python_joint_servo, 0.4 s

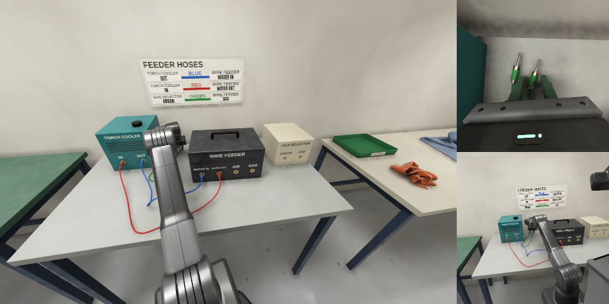R joints -1 68 32 -4 53 9, 890 -68 22, 46 -5 -89, -11 -99 0, 34. Torso joints 399. Base. Camera -85 -35 600, 77 -32 -55, -39 -92 0
arm.servo_j([-0.011, 1.180, 0.561, -0.066, 0.926, 0.149])
arm.gripper.move(0.034)
torso.move(0.399)
base.move(0.000, 0.000, 0.000)

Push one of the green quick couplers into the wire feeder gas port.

arm.servo_j([-0.010, 1.198, 0.548, -0.066, 0.920, 0.148])
